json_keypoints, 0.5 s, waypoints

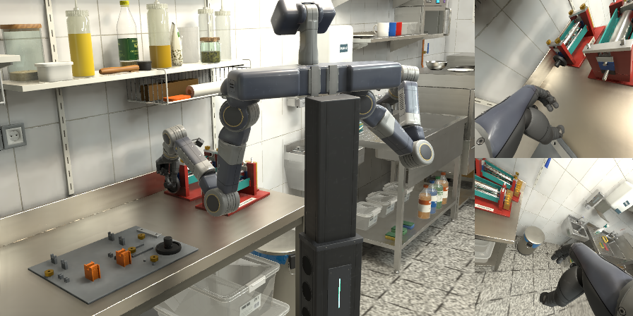R 282 -462 361, 0 0 -100, 100 1 0, 70, tips 15 4 124, 24 89 126, 6 89 125, -10 41 65, -22 39 59. L 457 355 187, 1 4 -100, -100 -3 -1, 36, tips 15 -21 125, 23 -72 126, 6 -73 125, -10 -40 66, -21 -40 59. Base. Camera -1357 740 768, 91 -33 -26, -35 -94 -3
{"right": {"points": [281.8, -462.4, 481.5, 236.8, -462.3, 361.4, 326.9, -461.9, 361.5], "thumb": [14.8, 4.0, 124.5], "index": [23.8, 88.9, 125.6], "middle": [6.4, 89.4, 125.3], "ring": [-9.9, 40.6, 65.5], "little": [-21.7, 39.2, 59.1]}, "left": {"points": [455.3, 350.9, 307.2, 428.7, 354.2, 186.9, 485.0, 356.2, 187.7], "thumb": [14.8, -21.0, 124.6], "index": [23.2, -71.8, 125.8], "middle": [5.9, -72.7, 125.1], "ring": [-9.6, -40.4, 65.9], "little": [-20.9, -39.6, 59.3]}, "base": [0.0, 0.0, 0.000]}

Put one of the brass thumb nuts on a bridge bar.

{"right": {"points": [281.8, -462.3, 481.5, 236.7, -462.3, 361.5, 327.0, -461.8, 361.5], "thumb": [14.7, 4.1, 124.5], "ring": [-9.9, 40.5, 64.8], "little": [-21.4, 39.2, 58.7]}, "left": {"points": [406.9, 451.8, 256.9, 383.8, 435.8, 136.9, 429.1, 469.3, 137.0], "thumb": [14.9, -21.0, 124.6], "index": [23.3, -72.3, 125.8], "middle": [5.8, -72.7, 125.6], "ring": [-9.7, -40.5, 66.1], "little": [-20.7, -39.5, 59.2]}}
